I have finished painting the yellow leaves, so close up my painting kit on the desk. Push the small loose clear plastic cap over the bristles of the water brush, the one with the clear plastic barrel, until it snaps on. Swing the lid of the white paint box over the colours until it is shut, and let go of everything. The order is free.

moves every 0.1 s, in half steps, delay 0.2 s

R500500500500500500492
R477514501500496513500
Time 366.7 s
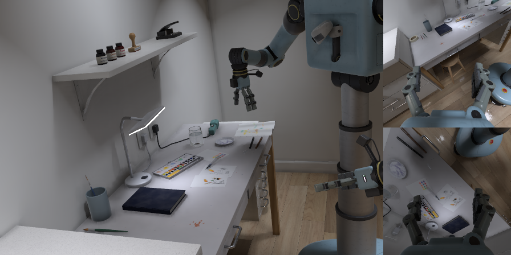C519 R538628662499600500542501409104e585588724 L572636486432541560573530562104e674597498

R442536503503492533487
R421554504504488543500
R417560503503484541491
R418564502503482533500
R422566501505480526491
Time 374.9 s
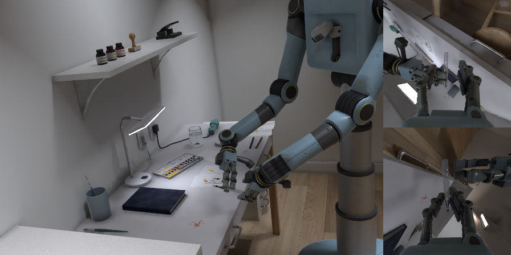C519 R506669561487545412544422454012e580612645 L521670556462562569475564428051e613604542

hold
hold
L501500502500500500493
L499506509
L495512516502498499489
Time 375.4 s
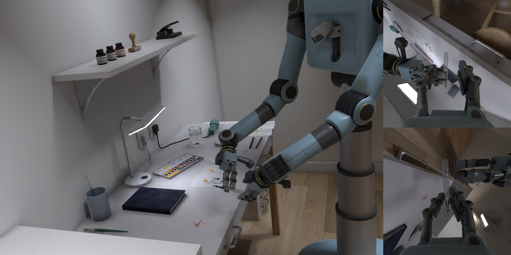C519 R506669561487545412544422454012e580612645 L521670556462562569475564428051e613604542

L493516522
L492516520500498500494
L492516520
L492516520500500500494
L492516520
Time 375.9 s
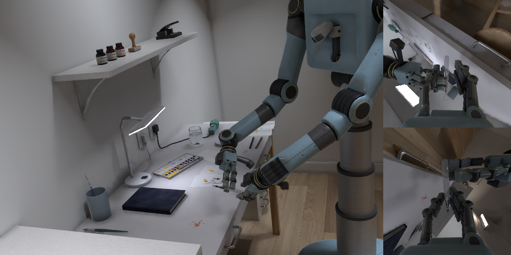C519 R506669561487545412544422454012e580612645 L520674561461562569476565428034e610602542

L493514517500498500500
L498510511
hold
hold
L500498500500500500472
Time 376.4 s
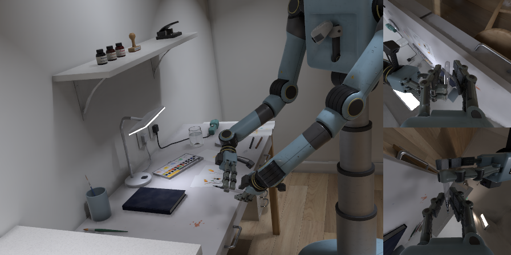C519 R506669561487545412544422454012e580612645 L518677565461561569476565428028e605599543

hold
hold
hold
hold
L503500501
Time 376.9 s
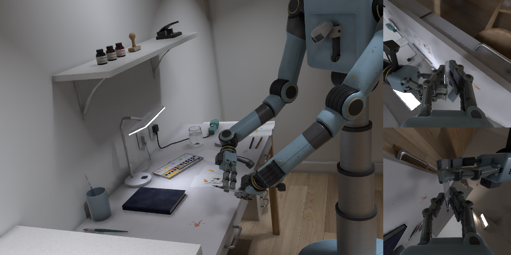C519 R506669561487545411544422454012e580612645 L518677565461561569476565428008e605599543

hold
hold
hold
R500498500500500500517
hold
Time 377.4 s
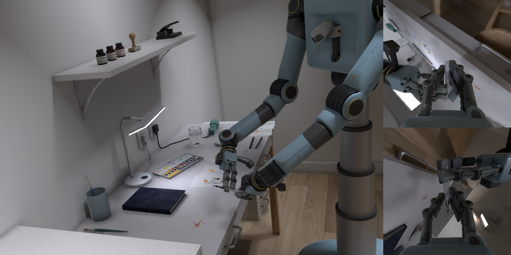C519 R506669561487545411544422454012e580612645 L518677565461561569476565428008e606599543

hold
hold
hold
hold
R503494514
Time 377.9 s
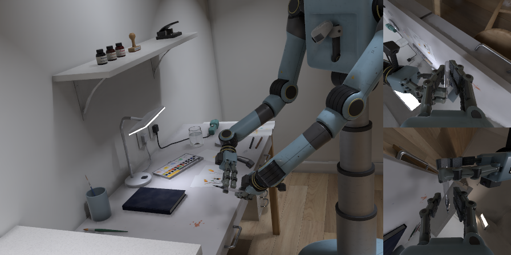C519 R506669561487545411544422454030e580612645 L518677565461561569476565428008e606599543

R507482538
R512478566504498501504
R517480581509496501500
R519492593516494503506
R522500602522492503500
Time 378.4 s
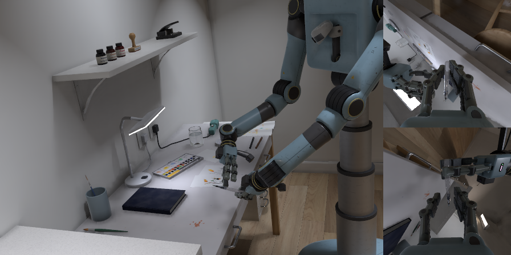C519 R507666571487547413544424453033e584614651 L518677565461561569476565428008e606599543

R525506605527492504504
R526506607528490503500
R526508607528490503503
R524508608528490503500
R524510608528490503500
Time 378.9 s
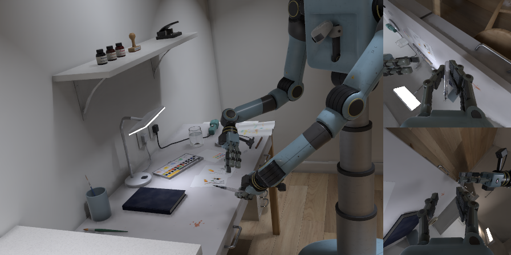C519 R514666597491565424550437440043e592617670 L519677565461561569476565428008e606599543

R524510608528490503500
R526512607528488503505
R526514607528488503500
R527516609530488502500
R527518609530486500500
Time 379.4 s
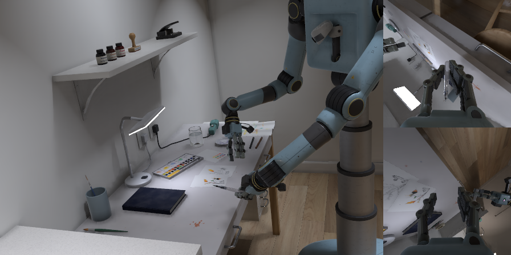C519 R520669625494581442557455431050e596614689 L518677565461561569476565428008e606599543

R528520607530486500504
R526522607530486502500
R528522607530486502500
R528522607530486500500
R528524607532484500500
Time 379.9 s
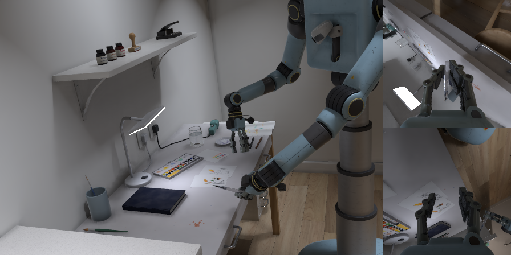C519 R527674653498594465566475429054e599607706 L518677565461561569476565428008e606599543

R526524607532484502500
R525522599530486500500
R523518587525488500500
R518514570521490499500
R513510551515492501500
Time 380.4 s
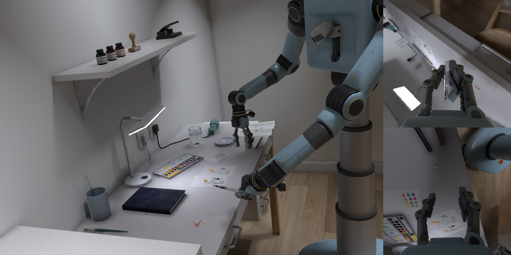C519 R534680679500600490575493434054e602599718 L518677565461561569476565428008e606599543

R508506529509496501500
R505502513504498501500
R501500504
R500500500
hold
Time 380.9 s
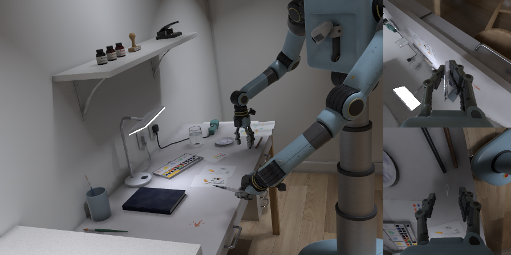C519 R536683689500600500578500437054e603595722 L518677565461561569476565428008e606599543

hold
R503514503500502500483
R504528505500504500477
R504532505500504500500
R503526501500504500488
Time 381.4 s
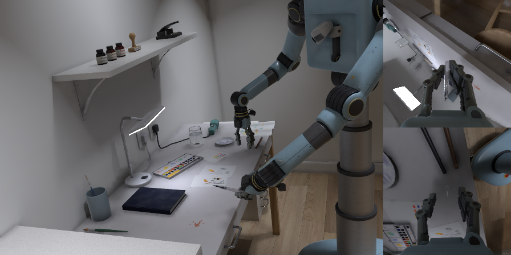C519 R536684689500600500578500437051e604596721 L518677565461561569476565428008e606599543

R500518500
R500514500
R501510502
R501508502
hold
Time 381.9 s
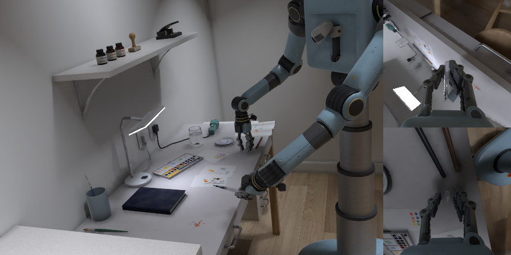C519 R536690690500600500576500435029e604600717 L518677565461561569476565428008e606599543

hold
hold
R502500499
hold
R502500499
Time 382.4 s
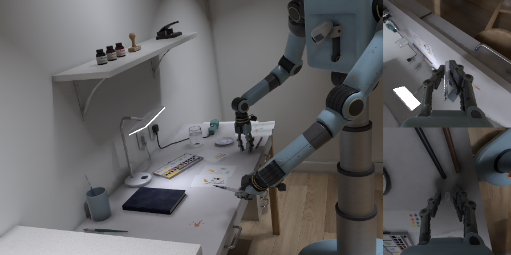C519 R536691690500600500576500435029e604600717 L518677565461561569476565428008e606599543

hold
hold
R502500499
R502502499500500500471
hold
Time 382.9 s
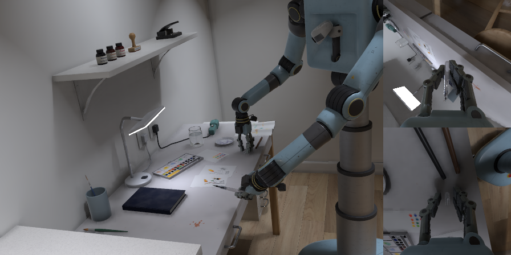C519 R537691690500600500576500435029e605600717 L518677565461561569476565428008e606599543

hold
R500500500
hold
hold
R500494500
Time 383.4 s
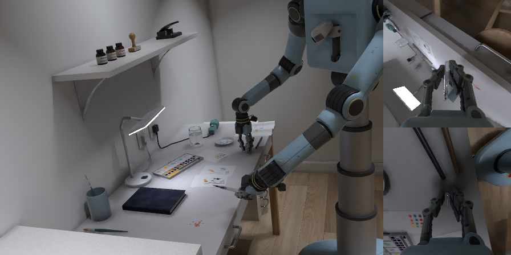C519 R537692690500600500576500435012e605600716 L518677565461561569476565428008e606599543

R499470498500502500500
R495446491498508501500
R484442472492528496500
R472456448485550494500
R462472433482566491500
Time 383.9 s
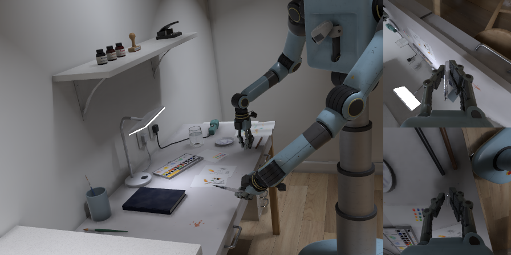C519 R536684688500600499573500432012e604597720 L518677565461561569476565428008e606599543

R461480429482570491500
R460484427480570492500
R461484429481570494500
R460484427480570492500
R460484427482570489500
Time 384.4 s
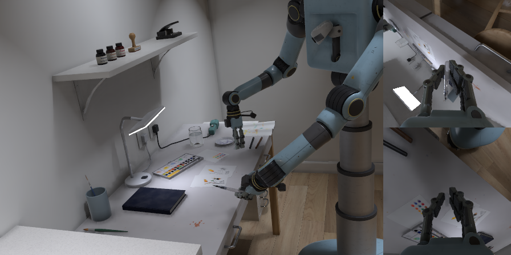C519 R527678671502598482523482404012e597601714 L518677565461561569476565428008e606599543

R462484424481568487500
R460484421480568486500
R460484419479568482500
R460482419478568480500
R461482416478566478500
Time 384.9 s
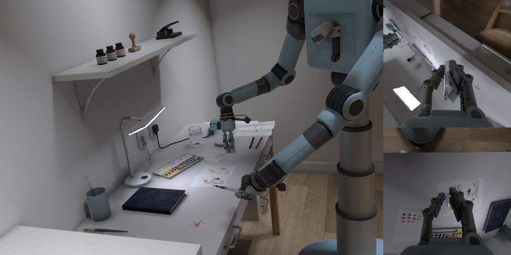C519 R516674651496594466461468414012e592607703 L518677565461561568476565428008e606599543

R460482414477564476500
R462482414474562473500
R461482412473562471500
R461482410475562470500
R460482408474560469500
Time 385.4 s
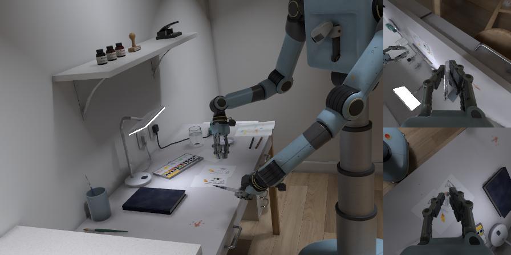C519 R506670632493587452418467453012e585612688 L518677565461561568476565428008e606599543

R462482407473558465500
R464482407473558463500
R465482404474556460500
R466482402475554458500
R466480402474550456500
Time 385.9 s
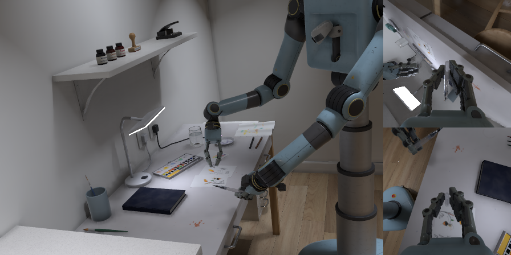C519 R496665608489577437401492508012e578613671 L518677565461561568476565428008e606599543

R466480402472548455500
R468480401471548453500
R468482401472548450500
R468482399472546450500
R471482404474544454500
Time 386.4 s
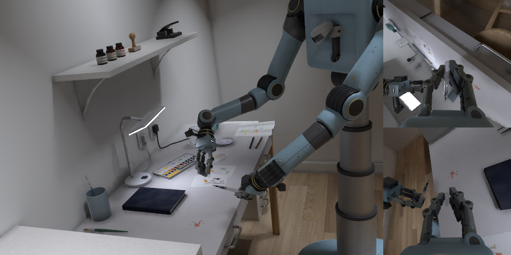C519 R486660579487563424423542548012e568608654 L518677565461561568476565428008e606599543

R489490430480534465500
R507502459487522479500 L500498500
R516508486493510492500
R516508497
R510504503500500500500
